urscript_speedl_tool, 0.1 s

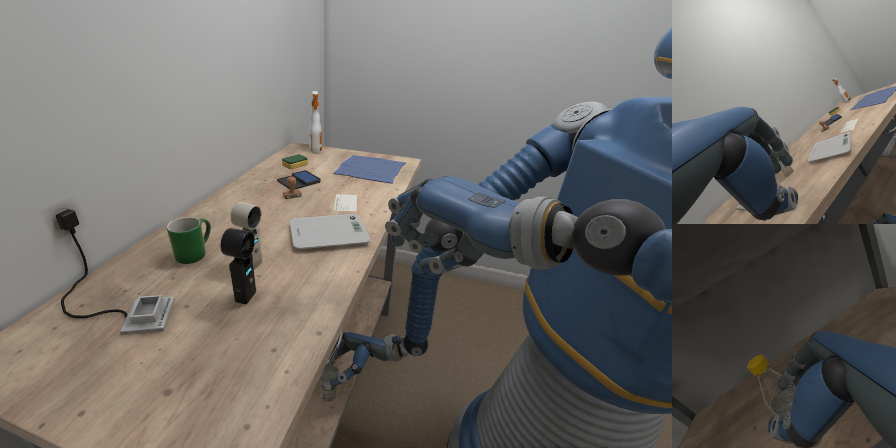R -8 1085 866, -71 47 -52, -58 1 81, 50, tips 27 35 198, 37 110 199, 7 112 199, -22 107 193. L 151 371 564, -34 85 40, 56 53 -64, 40, tips 26 -42 198, 42 -108 199, 11 -108 200, -18 -65 106. Camera 1486, 1 50 87, 100 -1 0

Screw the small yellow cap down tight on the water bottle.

speedl(in_tool([-0.053, 0.070, 0.008, 0.15, -0.01, -0.08]), a=5) # right
rq_move(196) # right
set_thumb([0.000, 0.000, 0.000]) # right
set_index([0.000, 0.000, 0.000]) # right
set_middle([0.000, 0.000, 0.000]) # right
set_ring([0.000, 0.000, 0.000]) # right
speedl(in_tool([0.000, 0.000, 0.000, 0.00, 0.00, 0.00]), a=5) # left
rq_move(188) # left
set_thumb([0.000, 0.000, 0.000]) # left
set_index([0.000, 0.000, 0.000]) # left
set_middle([0.000, 0.000, 0.000]) # left
set_ring([0.000, 0.000, 0.000]) # left
